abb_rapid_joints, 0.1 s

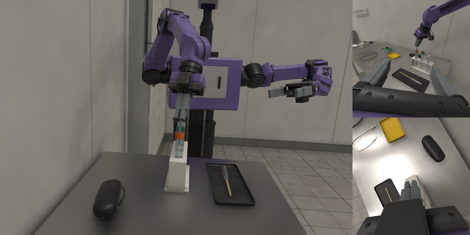R joints 144 -12 4 75 -1 -52 60, 671 -182 216, 44 -22 -87, -44 -90 0, 5. L joints 143 78 33 117 17 -33 82, 525 185 269, 47 -88 -10, -88 -45 -18, 94. Torso joints 693. Camera 1459 -286 397, -97 11 -23, 10 99 5
T_ROB_R: MoveAbsJ [143.8,-12.4,3.8,75.4,-0.9,-51.7,60.0], vmax, fine, tool0;
T_ROB_R: g_MoveTo 4.8;
T_ROB_L: MoveAbsJ [143.2,78.3,33.3,117.3,17.2,-32.6,82.3], vmax, fine, tool0;
T_ROB_L: g_MoveTo 94.0;
Set_torso [692.7];

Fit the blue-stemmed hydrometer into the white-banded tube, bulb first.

T_ROB_R: MoveAbsJ [146.2,-11.0,4.8,70.9,1.8,-59.8,60.2], vmax, fine, tool0;
T_ROB_R: g_MoveTo 0.1;
